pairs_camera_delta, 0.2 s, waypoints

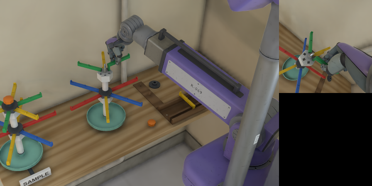R -97 -130 1643, 4 76 64, -60 -50 63, 7, tips 14 36 122, 23 57 122, 7 58 123, -8 29 64, -17 31 56. Base. Camera 1297, 3 -75 -66

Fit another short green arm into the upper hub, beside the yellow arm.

position x=-1 y=+5 z=+5 grip=-7 thumb thumb_x=+3 thumb_y=+22 thumb_z=-10 index index_x=-2 index_y=-10 index_z=-3 middle middle_x=-1 middle_y=-14 middle_z=-7 ring ring_x=+0 ring_y=+0 ring_z=-1 little little_x=+1 little_y=+0 little_z=+1 | base forward=+0 left=+0 turn_left=+0.0
